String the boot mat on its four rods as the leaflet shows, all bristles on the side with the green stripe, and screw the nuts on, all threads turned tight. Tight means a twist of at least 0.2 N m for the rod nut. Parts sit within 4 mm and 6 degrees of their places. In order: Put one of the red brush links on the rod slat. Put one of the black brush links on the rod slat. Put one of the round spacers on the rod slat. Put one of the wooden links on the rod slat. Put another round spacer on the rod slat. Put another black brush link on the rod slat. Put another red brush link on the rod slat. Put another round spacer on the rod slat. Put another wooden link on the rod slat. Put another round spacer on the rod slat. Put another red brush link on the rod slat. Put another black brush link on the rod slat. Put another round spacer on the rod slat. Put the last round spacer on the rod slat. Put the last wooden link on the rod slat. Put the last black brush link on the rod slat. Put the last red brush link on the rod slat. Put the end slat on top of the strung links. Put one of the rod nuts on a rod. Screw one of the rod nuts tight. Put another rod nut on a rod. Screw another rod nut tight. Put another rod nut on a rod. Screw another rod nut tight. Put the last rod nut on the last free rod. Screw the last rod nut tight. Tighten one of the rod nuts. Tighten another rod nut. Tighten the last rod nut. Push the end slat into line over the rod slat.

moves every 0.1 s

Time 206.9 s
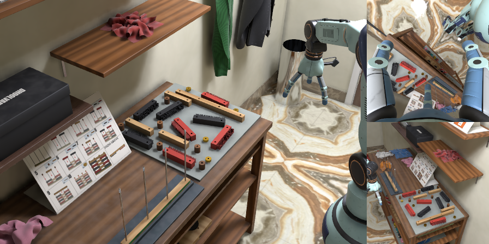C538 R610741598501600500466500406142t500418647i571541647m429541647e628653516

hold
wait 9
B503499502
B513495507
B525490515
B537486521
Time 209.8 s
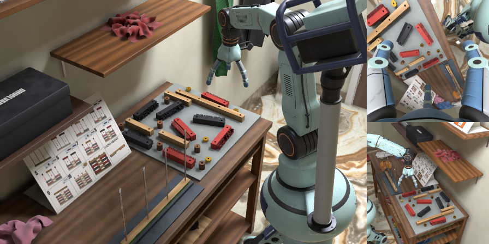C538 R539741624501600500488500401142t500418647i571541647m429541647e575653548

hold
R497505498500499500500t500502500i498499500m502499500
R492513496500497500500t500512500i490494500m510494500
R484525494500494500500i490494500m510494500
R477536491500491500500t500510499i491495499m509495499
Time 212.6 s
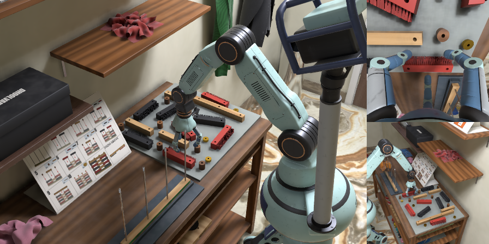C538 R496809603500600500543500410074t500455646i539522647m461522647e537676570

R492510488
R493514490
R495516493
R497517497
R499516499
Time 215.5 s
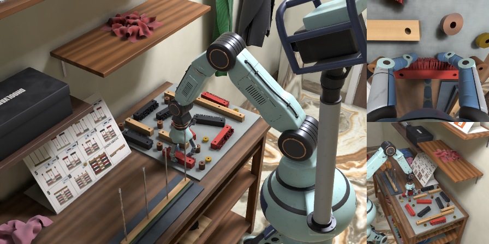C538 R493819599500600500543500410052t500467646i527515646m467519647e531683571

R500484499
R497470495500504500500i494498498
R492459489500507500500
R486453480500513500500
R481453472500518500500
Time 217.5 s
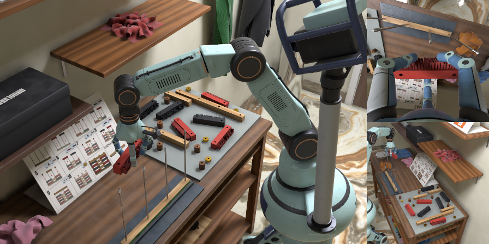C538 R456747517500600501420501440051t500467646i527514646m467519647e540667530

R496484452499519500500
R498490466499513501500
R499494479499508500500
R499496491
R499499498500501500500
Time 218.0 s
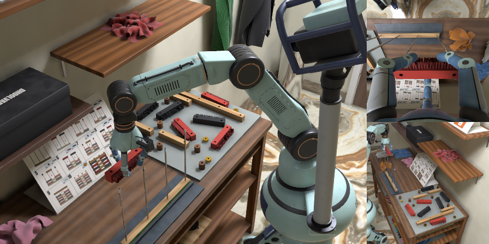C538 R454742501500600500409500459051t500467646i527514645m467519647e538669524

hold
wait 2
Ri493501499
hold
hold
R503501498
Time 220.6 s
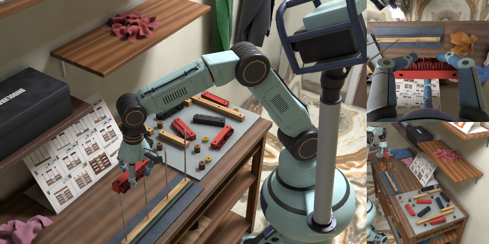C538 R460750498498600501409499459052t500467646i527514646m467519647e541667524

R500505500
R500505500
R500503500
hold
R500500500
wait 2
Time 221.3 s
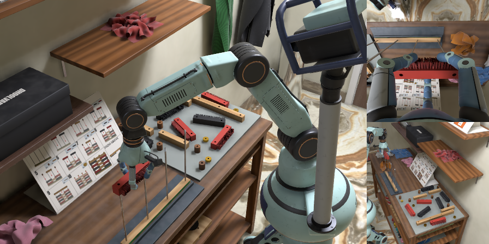C538 R460752498498600501409499459052t500467646i527514646m467519647e541667524

R500506500
R500515500
R500526500
R500535500
R500540500
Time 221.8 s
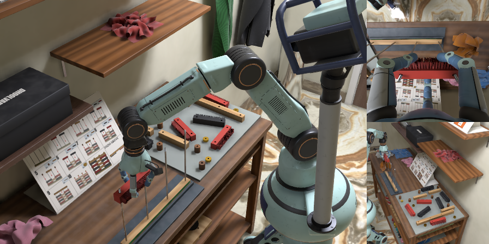C538 R460763498498600501409499459052t500467646i527514646m467519647e538669523

R500543500
R500545500
R500545500
R499545500
R500545501
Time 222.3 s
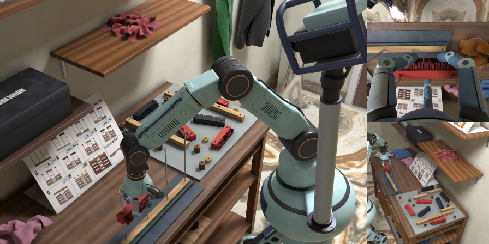C538 R460788498499600501409499459051t500467646i527514646m467519647e529677520

R500544500
R500543500
R500536500
R500528500
R500517500
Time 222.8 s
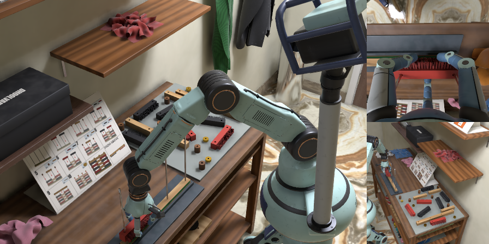C538 R460810498499600501409499459052t500467646i527514646m467519647e521687518

R500508500
hold
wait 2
R500500500t500502500i496501499m506497499
Rt500499500i499500500m501500500
Rt500498500i502501500m498501500
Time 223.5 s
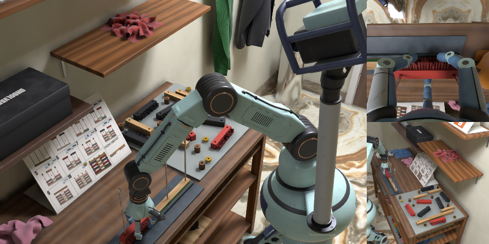C538 R460812498498600501409499459052t500467646i527514646m466519647e520688517

Rt500496500i504502500m497502500
Rt500492500i510507500m494504499
Rt500491500i509507500
Rt500494501m499501500
Ri502502501
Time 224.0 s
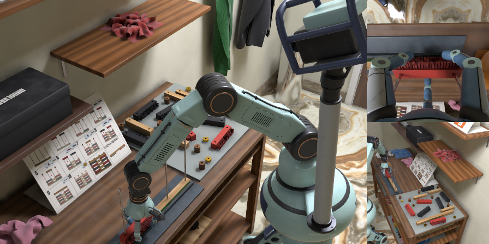C538 R460812498498600501409499459071t500457646i537520646m460523647e520688517

Rm502499500
hold
hold
R500492500
R500482500
R500467500
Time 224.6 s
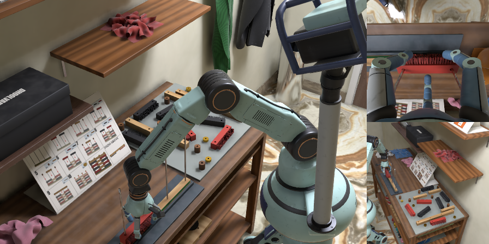C538 R460808498498600501409499459070t500457647i537521647m462522647e521686518

R500453500
R500443500
R500439500
R501437500
R501437500
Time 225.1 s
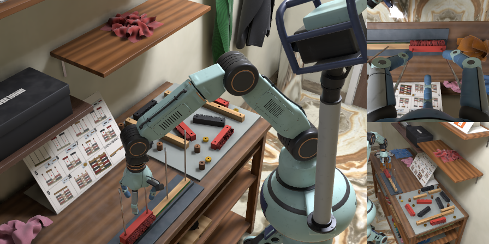C538 R460774498498600501409498459070t500457647i537521647m462522647e534673522

R500437500
R500438502
R502444510501499499500
R505454521501497499500t500498500i502502500m498501500
R509469536500494499500
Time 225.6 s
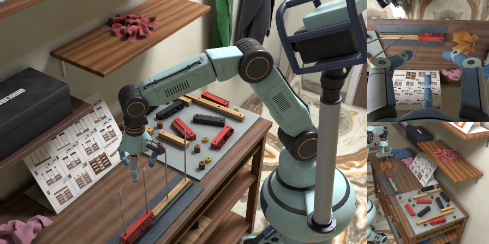C538 R461744504498600502410499456071t500456647i538522647m462522647e544665526

R513482549500493500500
R516495557500492500500
R517503559500491499500
R517509560501491499500
R517513559501492500500
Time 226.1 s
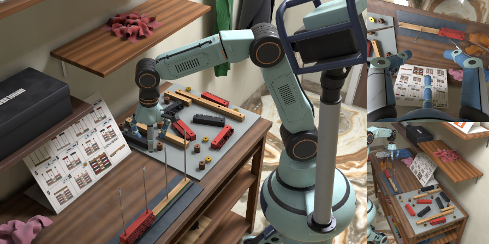C538 R469743533499600501418499443074t500455647i539523647m461523647e554658536

R518517558501492500500
R519519557501491500500
R520521556501491500500
R520522555501491500500
R521524554501491499500
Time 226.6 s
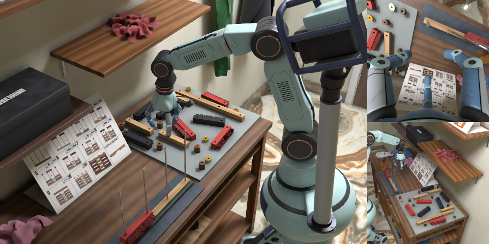C538 R481755567499600500430499429074t500455647i539523647m461523647e559657543

R521526554501492499500
R521526553501492500500
R523527553501491500500
R524528552501491500500
R523528551501491499500
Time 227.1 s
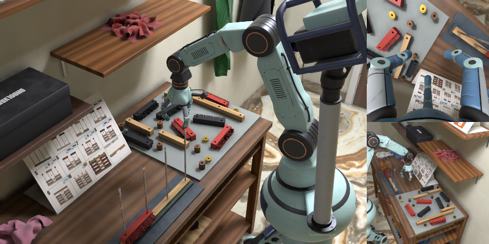C538 R494769596499600499443499418074t500455647i539523647m461523647e556660553

R524529551501491499500
R524530550501492500500
R525530550501492500500
R526530550501491500500
R526530550501491500500
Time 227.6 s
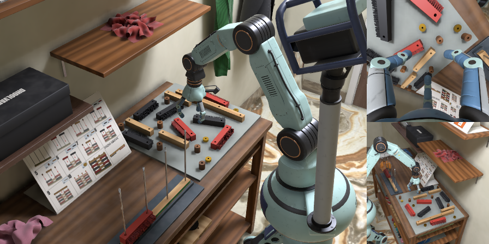C538 R508786624499600499457499410074t500455647i539523647m461523647e551667570

R526529549501492500500
R527530550501491499500
R525529549502491499500
R524527547501492500500
R521523541501493500500
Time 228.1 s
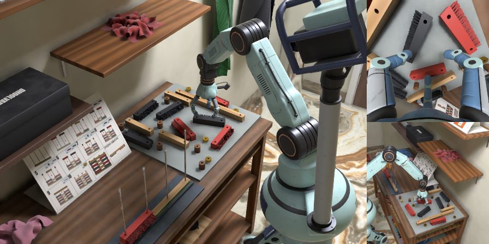C538 R522801650500600499472499404074t500455647i539523647m461523647e551680590

R515517530501495500500
R509511519501497500500
R503505508
hold
hold
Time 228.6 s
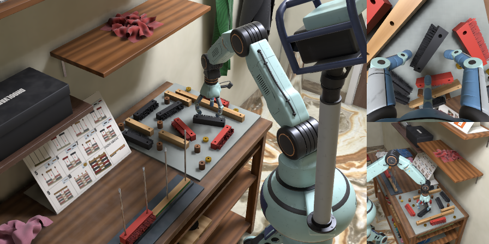C538 R525805657500600500476499403074t500455647i539523647m461523647e552685597

R500500500
hold
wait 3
R500504500
R499509500
R499517499
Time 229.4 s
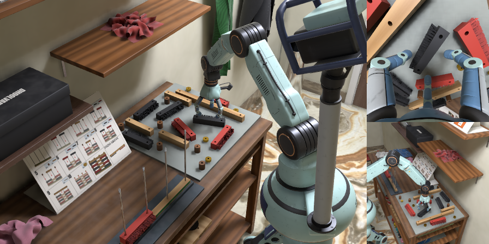C538 R525808657500600500476500403074t500455647i539523647m461523647e551686598

R499522499
R499523499
R500520500
R500515500
R500509500
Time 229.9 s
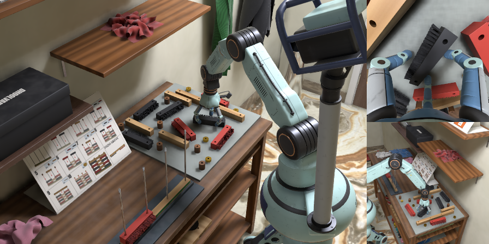C538 R525818657500600500476499403074t500455647i539523647m461523647e549693601

R500504500
hold
hold
Rt500506500i495497500m505497500
Rt500502500i498499500m502499500
Rt500505499i493496498m507496499
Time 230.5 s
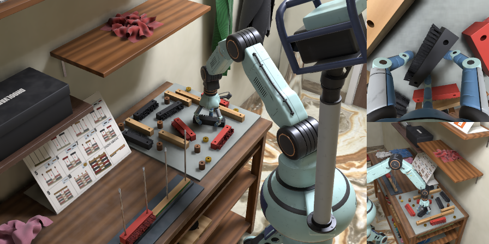C538 R525819657500600500476500403068t500458647i536521647m463521647e549693602

Rt500505500i495497500m504498500
R500500500500500499500m504498500
Rt500504500i497498500m504498500
Rt500499500i499499500
Rt500499500m504497500
Rt500505499i496497499m503498499
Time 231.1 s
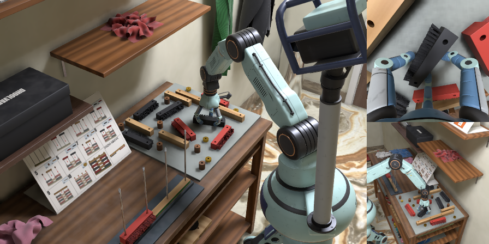C538 R525819657501600500476500403058t500461647i532519647m469518646e549693602

Rt500509498i491495497m507495498
Rt500510498i490494497m507495498
Rm507494498
Rt500509498i495495499
Ri497494499
hold
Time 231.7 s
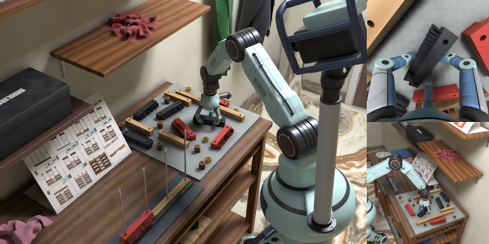C538 R525819657501600500476500403052t500463647i527518646m472518646e549693602

Ri495495498m505495498
hold
R500499500
R500493500
R500484499500501500500
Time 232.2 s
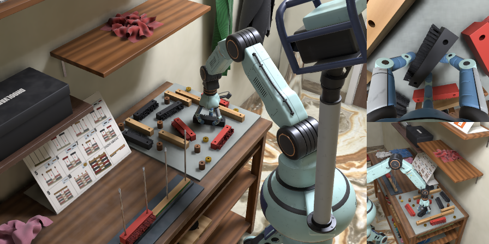C538 R525818657501600500476500403051t500463647i526518645m473518645e549692601

R499472492500505500500
R498461484500509500500
R496457472500514500500
R495458462499519500500
R494462454499523499500
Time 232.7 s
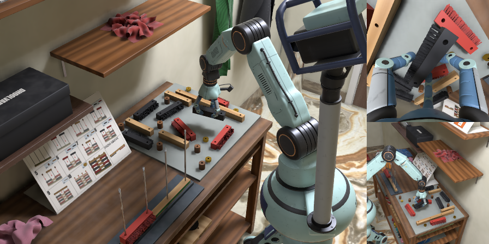C538 R523798645500600500456500410051t500463647i526518645m473518645e552677587

R494467451499524499500
R493469448499524499500
R493471447499524499500
R493472446498524500500
R493472444498524500500
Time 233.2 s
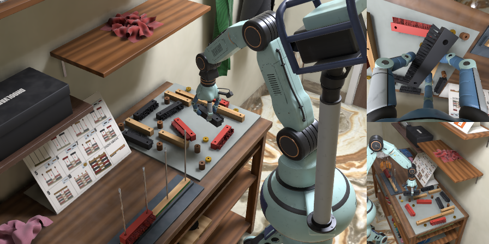C538 R520782620501600500423501436051t500463647i526518645m473518645e559661564

R493474445499524499500
R492474445499524499500
R492474445498524499500
R492474445498524499500
R491474444499524499500
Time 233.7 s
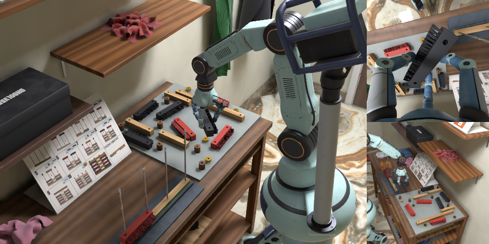C538 R517767590502600499403502477051t500463647i526518645m473518645e571653544

R490473445499524499500
R490473445498525500500
R489473445498525500500
R489473446499524499500
R488473446499524498500
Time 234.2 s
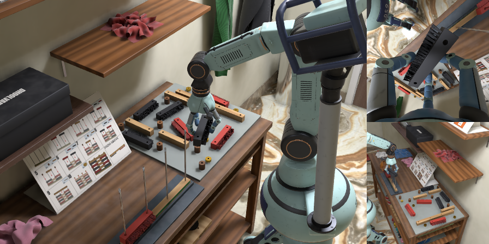C538 R511751557502600499404502528051t500463647i526518645m473518645e585651536

R489476450498522499500
R489479455498519499500
R492485468499514499500
R495491480499509500500
R497496490499504500500
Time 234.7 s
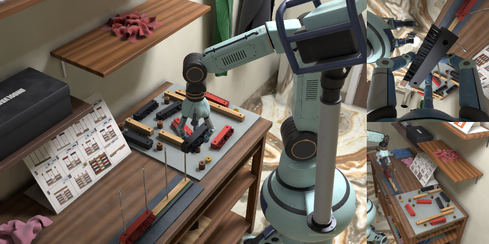C538 R506742537503600498417504555051t500463647i526518645m473518645e587651537

hold
hold
hold
R500499500
Ri496494499
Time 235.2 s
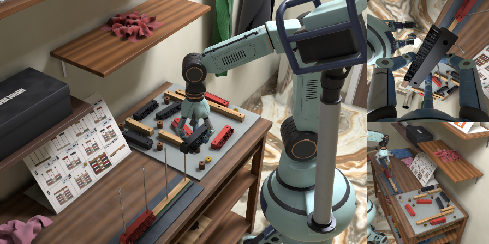C538 R506741535503600497418504557051t500463647i526518645m473518645e587651537

hold
hold
R497501502
R493501505
R486502510
